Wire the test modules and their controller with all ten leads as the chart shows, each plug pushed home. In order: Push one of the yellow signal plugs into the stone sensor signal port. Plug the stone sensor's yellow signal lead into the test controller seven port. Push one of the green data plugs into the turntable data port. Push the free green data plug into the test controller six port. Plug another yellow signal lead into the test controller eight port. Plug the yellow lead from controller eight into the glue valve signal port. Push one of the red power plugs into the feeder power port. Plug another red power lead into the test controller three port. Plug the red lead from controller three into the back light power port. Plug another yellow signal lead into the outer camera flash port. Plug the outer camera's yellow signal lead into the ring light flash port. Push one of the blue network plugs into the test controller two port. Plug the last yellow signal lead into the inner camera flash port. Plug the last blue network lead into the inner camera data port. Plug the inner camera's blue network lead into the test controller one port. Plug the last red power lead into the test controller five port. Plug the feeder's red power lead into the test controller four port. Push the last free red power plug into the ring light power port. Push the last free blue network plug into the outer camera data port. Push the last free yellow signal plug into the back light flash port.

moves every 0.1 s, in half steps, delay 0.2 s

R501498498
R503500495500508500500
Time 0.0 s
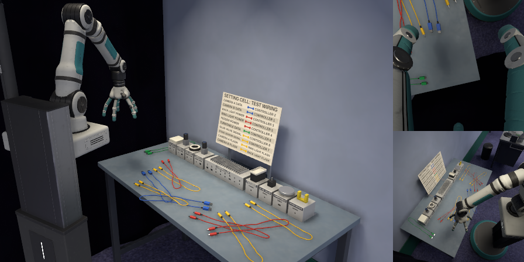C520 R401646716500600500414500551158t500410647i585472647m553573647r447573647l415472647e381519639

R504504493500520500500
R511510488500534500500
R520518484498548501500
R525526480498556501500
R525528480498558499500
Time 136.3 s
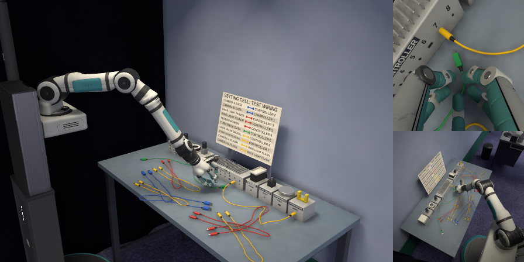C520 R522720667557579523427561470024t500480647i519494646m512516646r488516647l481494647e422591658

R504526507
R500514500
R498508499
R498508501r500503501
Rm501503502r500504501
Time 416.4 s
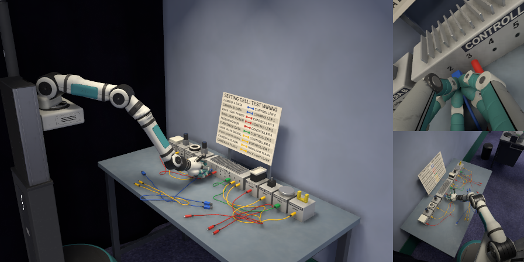C520 R514722703568545558465589472004t500492645i512496646m508508646r492508646l489496646e412612676

Rr509492494l511504493
R502496506t500500499i494502496m495496496r505496496l506502496
R504496505t500492501i503499499m501504499r499504499l497499499
R504496507t500486502i509497501m505510501r495510501l490497501
Ri509497501m505510501r495510501
Ri507498501m506510502r495510502l493498501
R501498502m504508502r498504501
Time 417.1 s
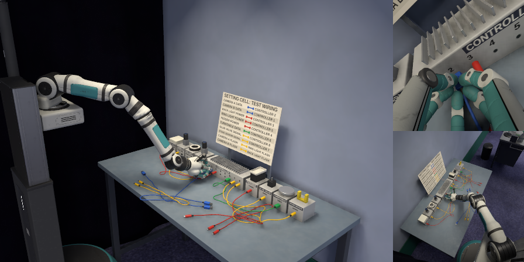C520 R515722704568545558465589472017t500482646i516494646m510512645r489513646l484494646e412612676

Rt500499500m503506502
R498498501m502505501r501499500
hold
Rm501502501
R496492501m500502501
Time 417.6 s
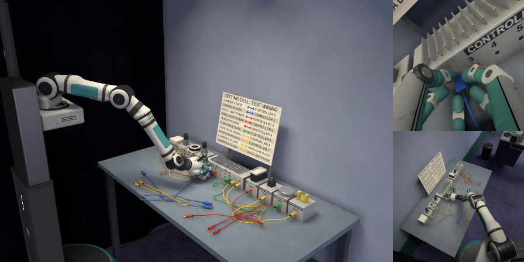C520 R515722704568545558465590472031t500478647i521493647m515520647r487519647l479493647e412612676

R496486499m500501501
R493474496m499500500
R489464491t500502500i499501500m499498500r501498500l502501500
R478452484t500504500i497501500m497494499r502497500l503501500
R465444475500496500500t500501499i499501499m499497498r501499499l502501499
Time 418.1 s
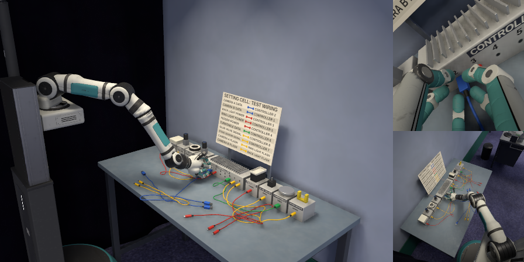C520 R515719704568545558465590472030t500478647i521493647m514521647r487518647l479493647e412609676

R458444471497482503500t500504498i493502497m496493497r504494497l507502497
R451454469493466506500t500501500i499500500m499499500r501499500l501500500
R439466462490454507500i499500500m499500500r500499500l501500500
R427476457488446508500t500503499i496502498m497496498r503496498l505502498
R418486456488444508500t500508496i489504494m493491494r507491494l511504494
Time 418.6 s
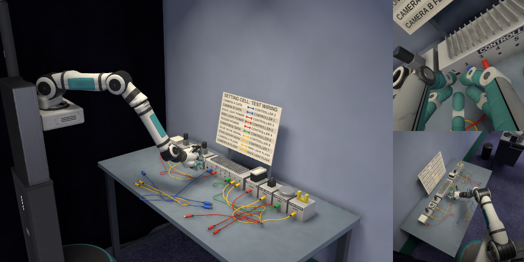C520 R504706697557548566468588464020t500482646i517494645m511515646r490514646l484494646e411594670

R415492454486444508500t500509496i489504494m493490494r507490494l512504494
R413498455485444507500t500497502i505498503m502503503r497505503l494498503
R414500457485444505500t500494503
R412504457486444502500
R413506459486444502500
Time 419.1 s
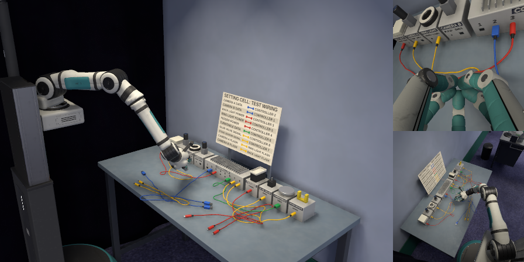C520 R482704686518560578487580442012t500485645i513496644m508512644r492511644l488496644e408590660

R413508459484444501500
R413510461483444499500
R414514465484444496500
R414518470486444496500
R417522473486444494500
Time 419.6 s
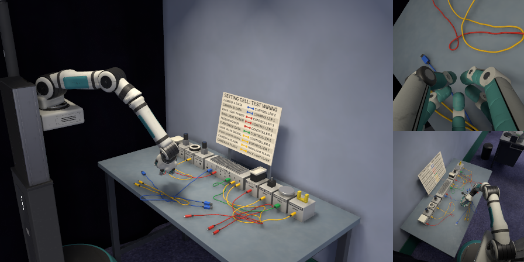C520 R458707675481570569519571433020t500482646i518494646m510515646r490515646l482494647e406588657

R424526477488446493500
R444526488490458495500
R464522498493470496500
R484512501495482497500
hold
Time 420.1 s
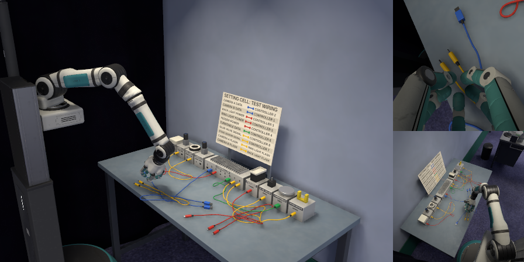C520 R440714669460578548551563441020t500482646i518494646m510515646r490515646l482494647e406584659

hold
hold
R482520522499498498500t500498500i502500500m502502500r499501500l498500500
R467542543499496498500
R462550553500496500500r499501500
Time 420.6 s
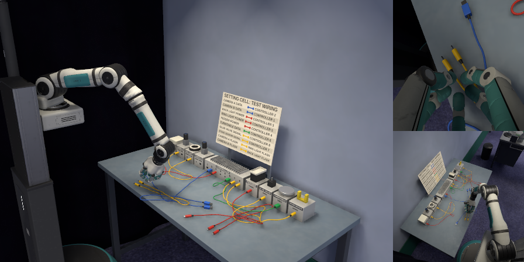C520 R438715670458579545555562443020t500481646i518494646m510515646r490515646l482494647e407584661

R467546550500496500500
R476536532
R487526512
R494514502
R496508501500500500500
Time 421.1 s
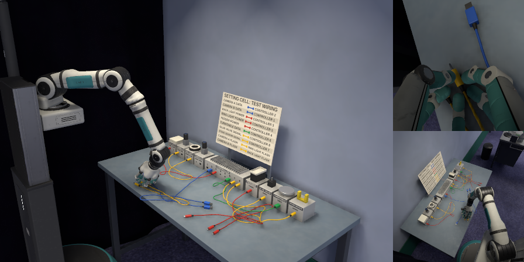C520 R431727681456579543557562445024t500480646i519494646m512516646r489516646l481494647e409589666

Rm500504502r499504502
Rt500502500i499500500m500504502r500503502l502500500
R494504502t500505500i496501500m498501502r502501502l505501500
Rt500506500i493502500m496498502r503500502l506502500
R494504502t500505500i495501500m498500502r502500502
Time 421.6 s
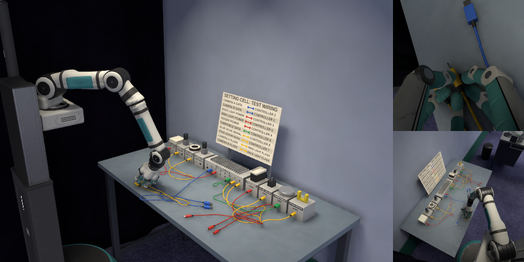C520 R431728681457579543557561445018t500481647i519494646m511512644r489512645l481494647e410590666

Rt500505500i495501500m497500502r502500502l505502500
Rt500504500i495502500m501504501r500504501l505502500
Rt500503499i495502498m497499499r503499499l505502498
Rt500506497i491503495m494495497r506495497l510503495
Ri492503495r506495497l509503494
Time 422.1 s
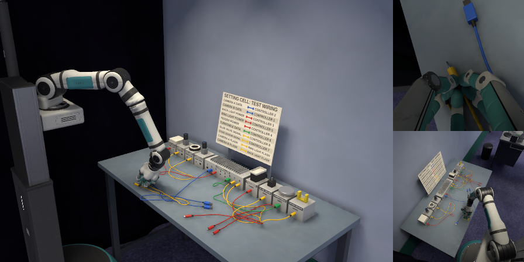C520 R431728681456579543557561445008t500488647i513495647m509509645r491509645l487496648e410590666

Rl508503495
hold
R494502502t500499501i499501500m500503501r500503501l501501500
Rt500501499i497502498m497500499r503500499l503502498
Rt500505497i492503496m495496497r505496497l508504495
Rm494496497l509504495
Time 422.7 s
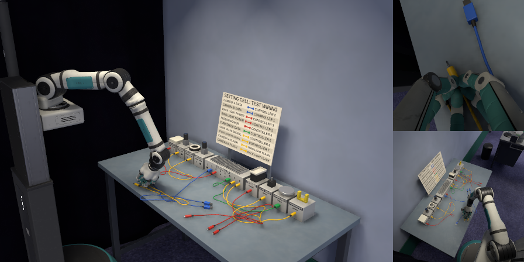C520 R431729681456579543557561445006t500489647i512495647m508507645r492507645l488495647e410590666

R496498499
R496492499
R496484501
R496474501
R498460501
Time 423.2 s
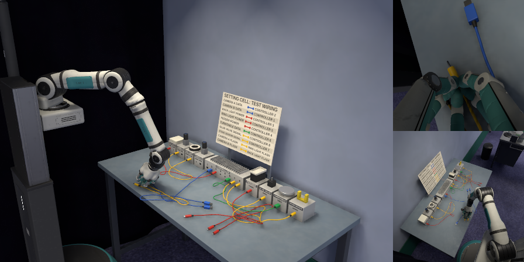C520 R431728681456579543557562445005t500490646i511496647m508508646r492508646l489496647e410590666

R498450499
R498438499
R496436499
R498458501
R498484501
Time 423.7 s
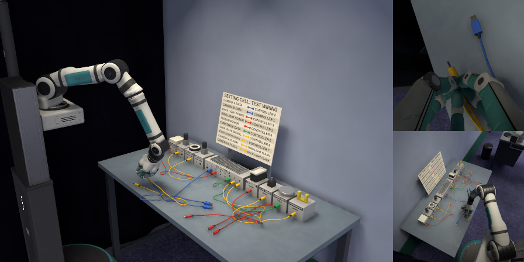C520 R431716681457579543557561445005t500490646i511496647m508508646r492508646l489496647e408580667

hold
hold
hold
R503488503500512500500
R512480511502526501500
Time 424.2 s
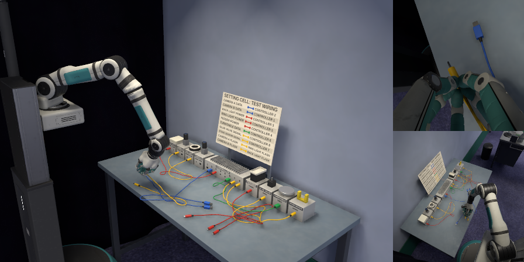C520 R431712681456579543557562445005t500490646i511496647m508508646r492508646l489496647e407576667

R528474523505542503500
R540476536505554503500
R553480545505558503500
R559486549505560503500
R562490552506560500500
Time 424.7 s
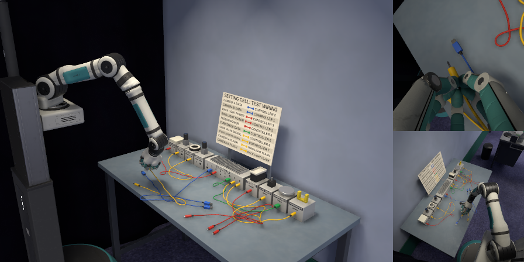C520 R438708687472577558534564431005t500490646i511496647m508508646r492508646l489496647e405573665

R562494554506560500500
R565498556506560498500
R565502558508562498500
R568506561508562498500
R568512561505560496500
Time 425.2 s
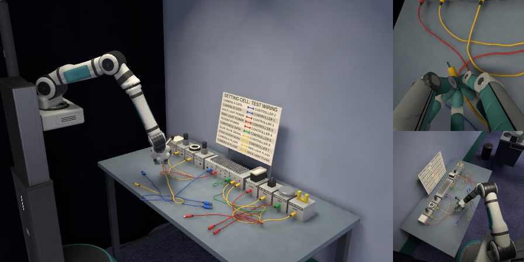C520 R457706701506573568494568427005t500490646i511496647m508508646r492508646l489496647e405571669

R568520561505560496500
R566528561505560496500
R563538558505556494500
R560548555503552495500
R546550543501542496500
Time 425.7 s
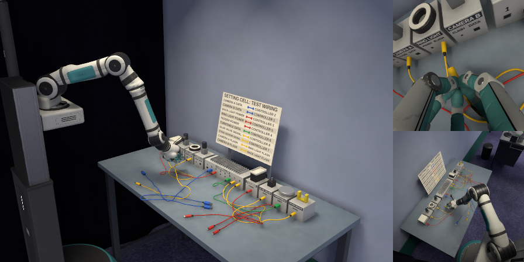C520 R477711717542569559459572444005t500490646i511496647m508508646r492508646l489496647e409574681

R528544529501528498500
R513528515501514498500
hold
hold
hold
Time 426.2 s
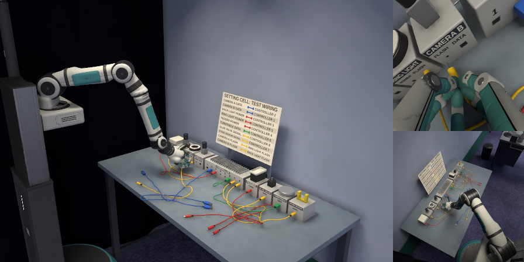C520 R487722725558567546447574458005t500490646i511496647m508508646r492508646l489496647e412585693

R500498500500502500500
R508498506496506501500
R514498512494510502500
R512498513496508501500
R507498508
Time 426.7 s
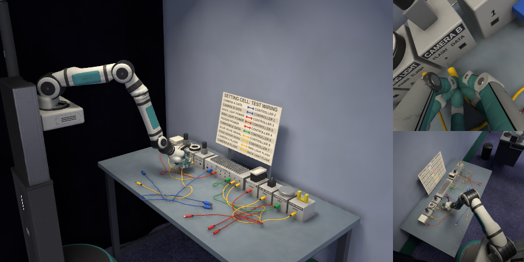C520 R489722726559568544446573459005t500490646i511496647m508508646r492508646l489496647e411586694

R506498507
R506498507
hold
R503496503502500499500
hold
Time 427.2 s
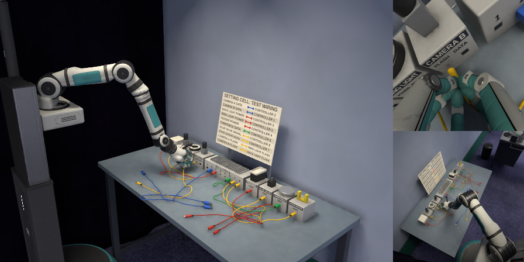C520 R491722728559569541444572459005t500490646i511496647m508508646r492508646l489496647e411586697

hold
R501498502507500489500
R501498502513500481500
R500500500516500478500
R502498501516500476500t500504498
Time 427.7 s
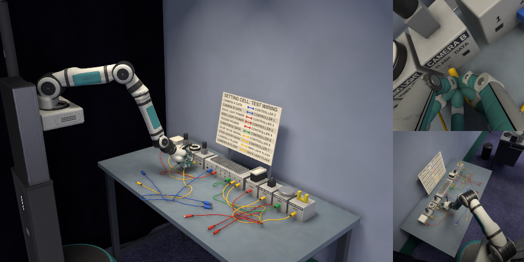C520 R491722728562565544447576462006t500490646i511496646m508508646r492509646l489496647e412587697

R502498501515500475500
R501498502516500476500t500505498i492503495m494494496r506494496l509503495
R503498503t500506497i491503494m493493495r507493495l510503494
R508496506505500494500i490504493m493492494r507492494l511504493
R511494509t500507496i488504493m492491493r508491493l512504492
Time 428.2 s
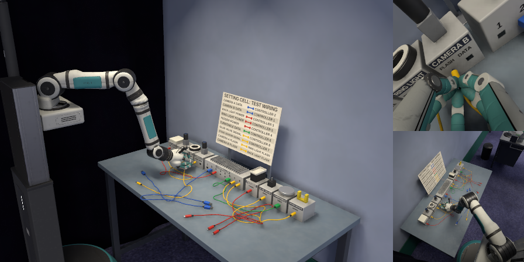C520 R491722728573546551462589473005t500491646i511497646m508508646r492509646l490497647e413596694

R512494511t500508496i487504493m491490493r509490493l513504492
R514492512i487504493m491490493r509490493l513504492
R517492514t500507496i487504492
R517492514
R517494514t500498501i499500500m497500500r502499500l500499500
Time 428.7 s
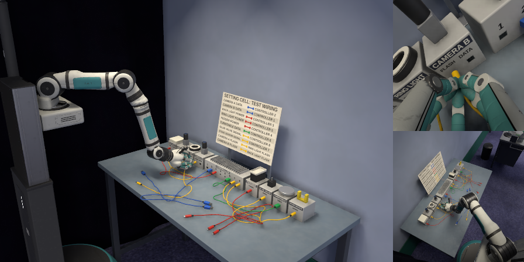C520 R492722729573546551462589473005t500492645i510497646m508508646r493509646l490498646e413597694

R514494512m497500500
R514492512i499500500m496500501r502498501
R516494512m496499500r503497500l502500500
Rr504496499
R509498508m496498499r505495498
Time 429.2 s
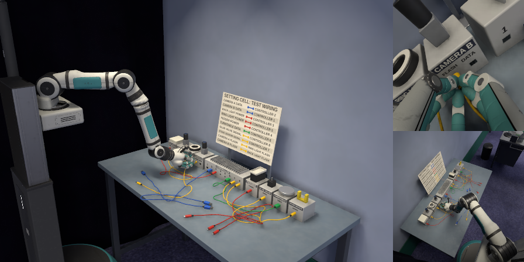C520 R493722730573546551462589473009t500489647i512496648m508510647r491511648l488497647e413597695

R503500503m495497499r506495497
R501500502m495497498r506494496
R501500502m494498498
Rr507495496
R498498501500500500500r507495495
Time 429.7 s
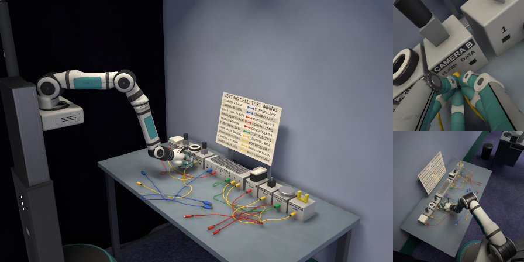C520 R493722730573546551463589473007t500489647i512496648m508509648r491510649l488496648e413597695

Rm493498498r508495495
R498498501m493498497r508495495
Rr509495495
Rm493499496r509495494
Rm492499496
R498498499r509495494
R497498497501500498500r510495494
R496500495r510494494
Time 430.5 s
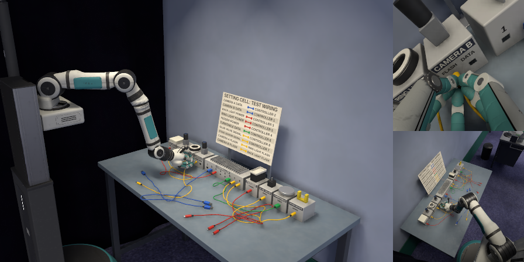C520 R493722730573546551463589473007t500489647i512495648m508508647r492509647l488496648e413597695

Rm491498496
R495498497r511494494
Rm490499497
Rt500499500i500501499m491500497r511496494l500501499
R498498501t500496500i503500499m493504497r509499494l497499499
R501498502t500492500i506499499m496508496r506503494l494498499
R501498502t500490500i509498499m499512496r503507494l491498499
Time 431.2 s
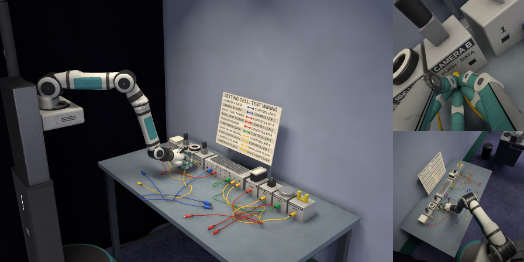C520 R493722729573545551464589474007t500488647i512495648m508508647r492509647l488496648e413598694

R500500500m499512497r503507495
Rm500511499r502507496
R498500499m500510501r501506499
R498500501m501507502r500505501
Rm502504502r499504502
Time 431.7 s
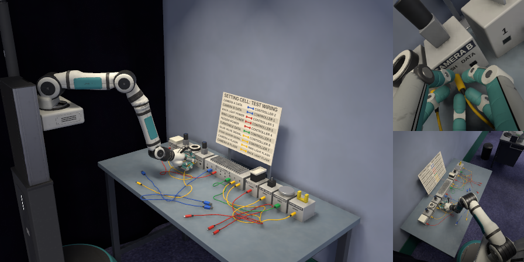C520 R494722730573545551464589474024t500478647i521493646m509518642r491516641l479494646e413598695

R500498500m502501502r498503503
R500496500m502499503r496499504
R498490501m502496502
R498484499m502495501r498497502
R494474495m501495500
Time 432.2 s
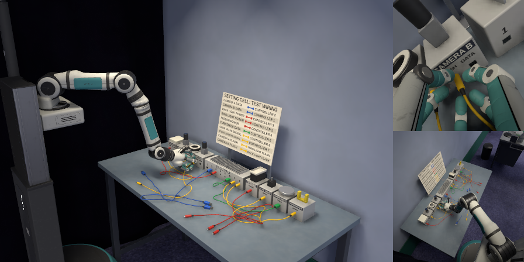C520 R494722730573545551463589474032t500477647i522493646m512524646r489521644l479493646e413598695

R487466491t500503499i499500500m500498500l501500500
R476454482t500504500i496501500m498496500r502497500l504501500
R468448478500496500500t500503499i498501499m498498499r501498499l503501499
R471460486494482502500t500505498i493502497m495493497r504494497l507502497
R473482502489464503500t500501500i498501500m499498500r501498500l501500500
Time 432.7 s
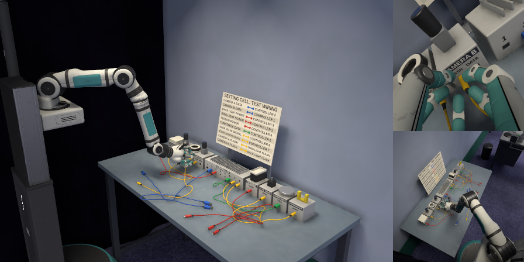C520 R491715728573545551464589474027t500480647i521493646m513518647r487518646l479494647e412590694

R468492512485450505500t500502499i497501499m499497499r501498499l503501499
R459490516482444503500t500505498i494502497m496495497r504495497l506502497
R452488521482442501500t500499501i501499501m500501501r499501501l499500501
R449488524482442501500t500501499i498501499m498498499r501498499l502501499
R447488526481442499500t500496502i504499503m502503503r498503503l496499503
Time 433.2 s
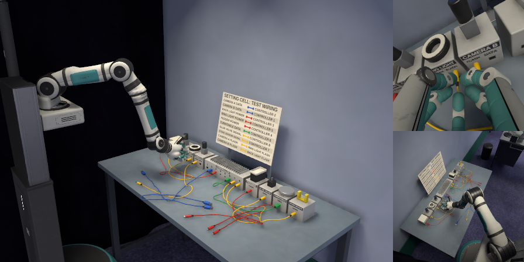C520 R482709729553553567473585454016t500484645i515495644m510513645r491513644l485495644e411582687

R443488527480442498500l497499502
R442488530481442493500
R442486530483442493500m501501500
R440486530484442490500
R440486530484442488500
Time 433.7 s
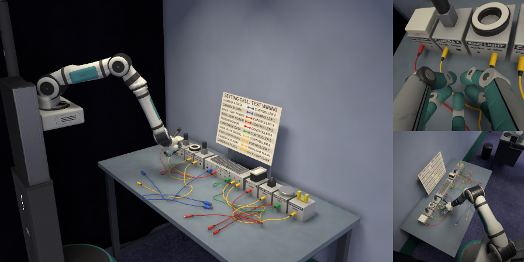C520 R467707736517565574505575434020t500482647i517495647m510514647r489515647l483495646e409576689

R438488531486442488500
R438486531487442485500
R438488531489442484500
R440488530491442484500
R440488530493444483500
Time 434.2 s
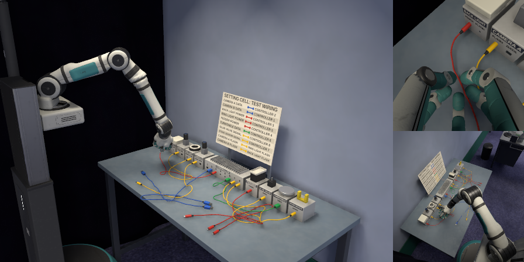C520 R451704744487575565548562438021t500482647i517495647m511515646r489515647l483495647e407570697

R442488530497444482500
R445488527499444482500
R452490523499446482500
R465492517500456485500
R480494510502470491500
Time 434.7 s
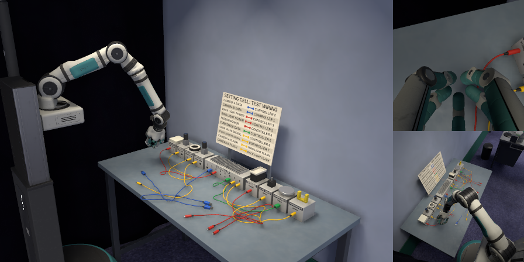C520 R435702752470582549582548470021t500482647i517495647m511515646r489515647l483495647e402564708

R492496502503484495500
hold
hold
hold
hold
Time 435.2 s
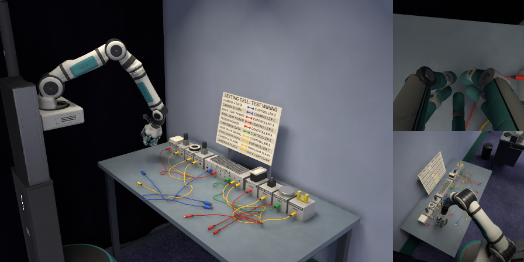C520 R430701754466584542591541492021t500481647i517495647m511515646r489515647l483495647e400562711

hold
R497500497
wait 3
B500499500
B500495500
R499498498 B500489500
B500482500
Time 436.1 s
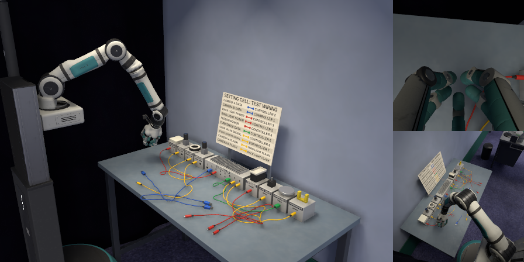C520 R430701754466584542591541491021t500481647i517495647m511515646r489515647l483495647e400562711

B500476500
B500470500
B500465500
B500460500
B500455500
